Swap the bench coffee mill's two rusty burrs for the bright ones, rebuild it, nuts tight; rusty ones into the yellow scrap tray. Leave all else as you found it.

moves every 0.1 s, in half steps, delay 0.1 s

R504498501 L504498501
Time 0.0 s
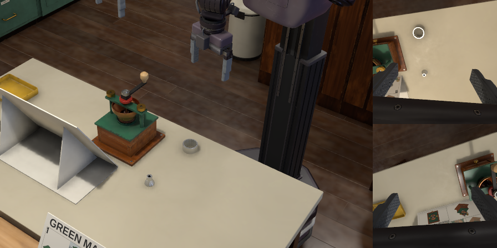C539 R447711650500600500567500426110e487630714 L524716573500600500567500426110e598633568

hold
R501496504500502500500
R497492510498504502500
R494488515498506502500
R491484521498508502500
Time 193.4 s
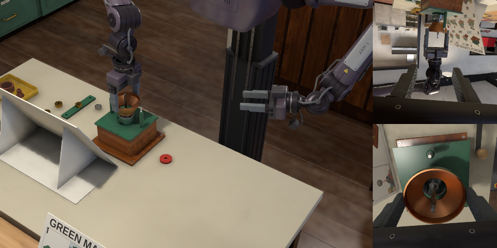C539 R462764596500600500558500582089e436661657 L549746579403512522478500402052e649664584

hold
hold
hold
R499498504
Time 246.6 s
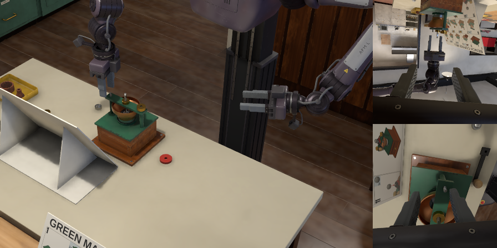C539 R445757602501600500526499597044e433653668 L549746579403512522478500402052e649665584

R408548549498404502500e483522532
R410550549500408500500e479542535
R412552547500408500500e476560539
R412556547500406500500e480566535
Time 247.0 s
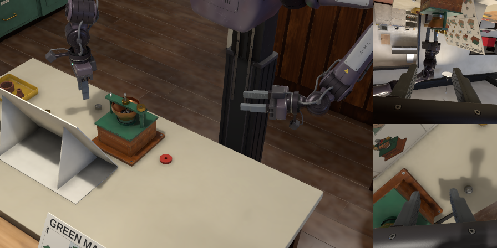C539 R424768612500600501455500589044e429658675 L550746579403512522478500402052e649665584

R412560547500408502500e485568530
R414560548498410500500e491562521
R414564546498410500500e495556505
R419568542500414502500e501556490
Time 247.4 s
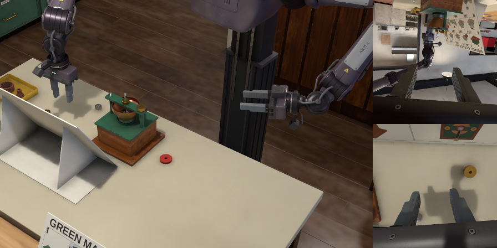C539 R405781622500600501408500540044e426672682 L550746579403512522478500402052e649665584

R436562535500430502500e504552484
R456554524498450500500e507546481
R478534513498472502500e504530486
R493510505500490502500e503514492
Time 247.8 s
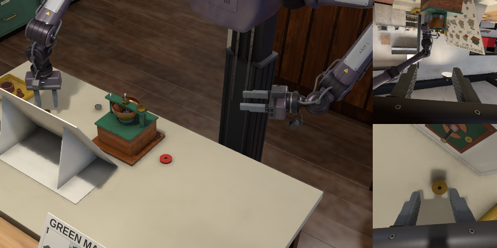C539 R390795630501600500401501488044e426683680 L549746579403512522478500402052e649665584

hold
hold
hold
hold
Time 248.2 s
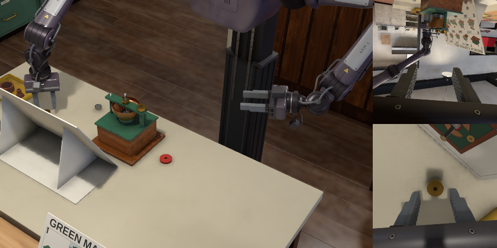C539 R389796630500600500401500484044e427684680 L549746579403512522478500402052e649665585

R502500502
R504500501
hold
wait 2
R500512498
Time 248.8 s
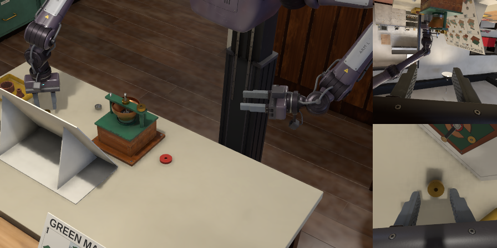C539 R390797630500600500401500484044e427684680 L549746579403512522478500402052e649665585

R499524494498498500500
R499524496
R500514500
R502506502500500500500
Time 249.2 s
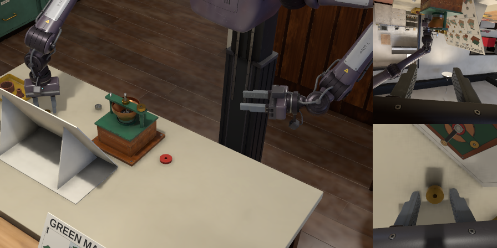C539 R389801629500600500401500483044e428687677 L549746579403512522478500402052e649665585

hold
hold
R502500502500500500472
hold
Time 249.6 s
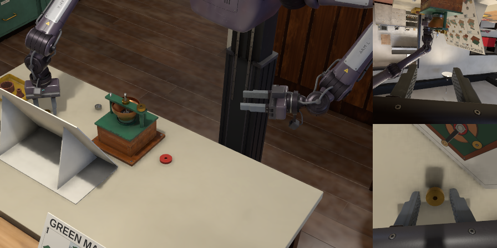C539 R389802629500600500401500483044e428688677 L550746579403512522478500402052e649665585

hold
hold
hold
hold
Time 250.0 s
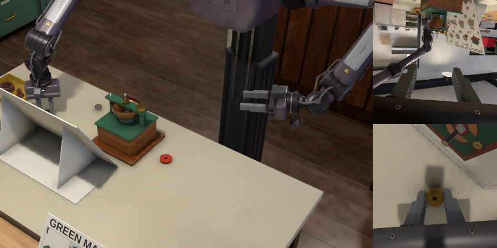C539 R389802629500600500401500483025e428688677 L549746579403512522478500402052e649665585

hold
hold
R510468498500494500500
R524438491500484500500
R549420481500466500500
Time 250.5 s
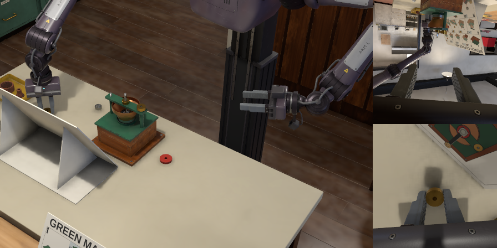C539 R391797628500600500402500480025e427686678 L549746579403512522478500402052e649665585

R575416475500450500500
R586416468500442500500
R590420467500440498500
R592426465502438498500
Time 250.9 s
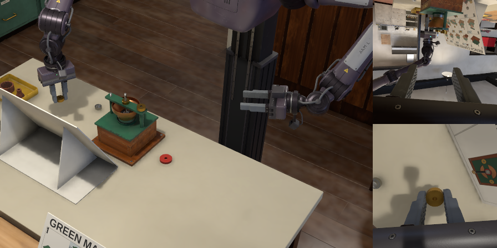C539 R407779622500600499417499445025e425673684 L550746579403512522478500402052e649665585

R594428464502436500500
R597430462500436500500
R597432462500434498500
R599438462500432498500e518454458
